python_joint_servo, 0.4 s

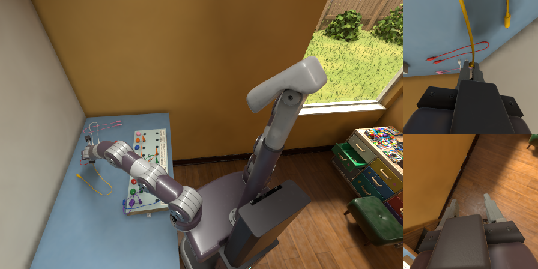R joints 62 -13 31 122 1 7 12, 235 -516 260, 26 -48 -84, -95 -28 -13, 60. L joints 30 73 -10 65 44 17 98, 676 491 110, 64 14 -75, 12 95 28, 11. Torso joints 671. Base. Camera -250 337 1043, 60 -38 -70, -50 -87 5
right.servo_j([1.086, -0.226, 0.535, 2.123, 0.025, 0.129, 0.217])
right.gripper.move(0.060)
left.servo_j([0.523, 1.276, -0.167, 1.126, 0.772, 0.294, 1.718])
left.gripper.move(0.011)
torso.move(0.671)
base.move(0.000, 0.000, 0.000)

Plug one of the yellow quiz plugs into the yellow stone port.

right.servo_j([1.087, -0.226, 0.535, 2.123, 0.031, 0.129, 0.210])
left.servo_j([0.395, 1.190, -0.212, 1.139, 0.079, 0.486, 2.128])
left.gripper.move(0.000)
